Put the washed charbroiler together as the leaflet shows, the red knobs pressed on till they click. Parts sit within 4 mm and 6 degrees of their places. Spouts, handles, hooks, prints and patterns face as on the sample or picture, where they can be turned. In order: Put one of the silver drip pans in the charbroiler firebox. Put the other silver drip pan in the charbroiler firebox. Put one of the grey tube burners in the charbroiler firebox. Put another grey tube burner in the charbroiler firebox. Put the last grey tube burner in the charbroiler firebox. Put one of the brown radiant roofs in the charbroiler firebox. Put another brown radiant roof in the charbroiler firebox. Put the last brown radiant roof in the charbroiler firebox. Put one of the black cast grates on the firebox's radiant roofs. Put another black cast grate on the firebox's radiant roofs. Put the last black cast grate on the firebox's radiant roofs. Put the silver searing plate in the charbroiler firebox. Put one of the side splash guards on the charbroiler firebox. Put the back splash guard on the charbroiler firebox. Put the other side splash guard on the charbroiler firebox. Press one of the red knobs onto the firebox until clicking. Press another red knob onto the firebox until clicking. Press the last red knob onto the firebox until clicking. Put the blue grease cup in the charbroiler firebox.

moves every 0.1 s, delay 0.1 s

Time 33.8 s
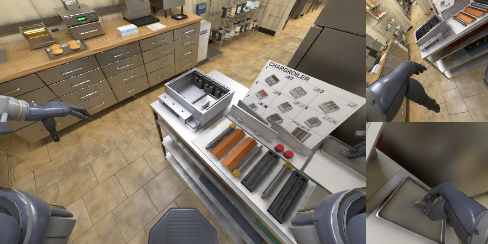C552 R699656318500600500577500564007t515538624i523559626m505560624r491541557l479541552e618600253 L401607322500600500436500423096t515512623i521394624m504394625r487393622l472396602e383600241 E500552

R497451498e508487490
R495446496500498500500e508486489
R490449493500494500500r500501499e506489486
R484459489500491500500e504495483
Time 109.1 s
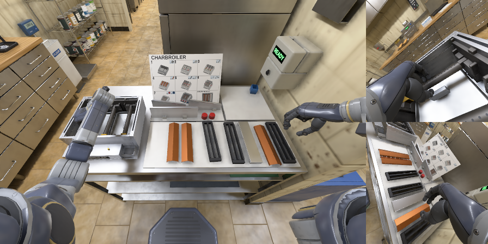C552 R601607321500600500436500577026t515527625i524568626m506567626r490540566l479539560e615605245 L380647359479598501598521504026t515474625i524433625m507433625r490460561l479461556e412615282 E500552

L500498499
L500495499r500500502l501500502
L500489499
L501476499r500500501l500500502
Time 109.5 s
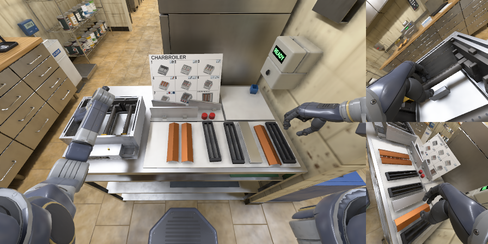C552 R601607321500600500436500577026t515527625i524568626m506567626r490540566l479539560e615605244 L381646359479598501598521504026t515474625i524433625m507433625r490460565l478461558e412615282 E500552

L504465498500503500500
L512459497500509499500l500500501
L520461495500515499500
L530472494500523499500e493503489
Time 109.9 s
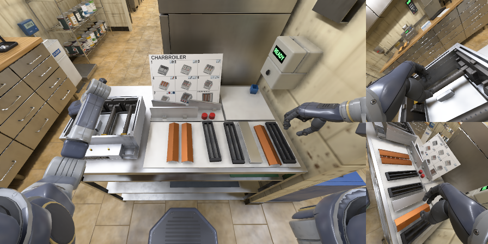C552 R601607321500600500436500577026t515527625i524568626m506567626r490540566l479539560e615605244 L383632359480598502598520498026t515474625i524433625m507433625r490460566l478461560e410613283 E500552

L538485493499528498500e495509483
L540494492499530498500e499513481
L541498492499531498500e501514480
L541500493499531498500e502512481
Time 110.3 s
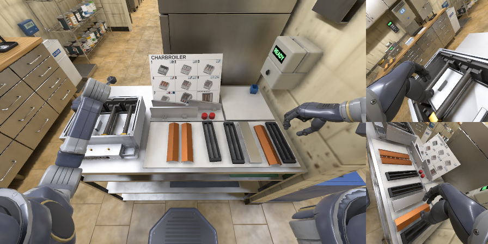C552 R601607321500600500436500577026t515527625i524568626m506567626r490540566l479539560e615605245 L399624356484598509590518460026t515474625i524433625m507433625r490460566l479461560e408617276 E500552

L541500493498531498500e502510483
L541500492498531498500e502508485
L542500492498531498500e501506488
L541500493498531498500e500505491
